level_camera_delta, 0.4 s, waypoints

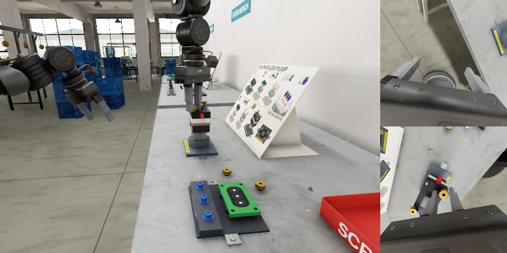R 8 144 670, 0 100 0, -66 0 -75, 27. L -310 187 734, 32 91 27, 81 -11 -58, 110. Base. Camera 298, -1 29 96, 100 2 0

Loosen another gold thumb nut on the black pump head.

R500500500500615500500 L500500500 B500500500
